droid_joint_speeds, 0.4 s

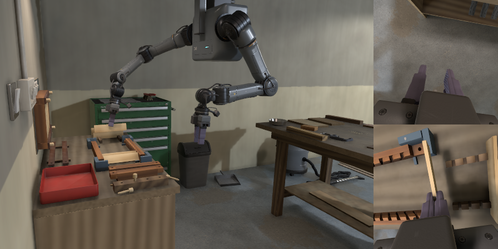R joints 63 50 -99 81 -40 -9 118, 530 -304 117, 25 18 -95, -2 -98 -19, 5. L joints -39 1 6 128 -22 -82 16, 227 260 126, 11 3 -99, -4 -100 -4, 35. Torso joints 630. Base. Camera 819 1388 458, -42 -89 -20, -91 42 2

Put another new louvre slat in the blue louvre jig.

[-0.16, -0.25, 0.10, -0.05, 0.31, 0.26, 0.17, 1.00, 0.00, -0.01, 0.01, 0.01, 0.00, -0.01, -0.01, 0.63, -0.003, 0.000, 0.000, 0.000]
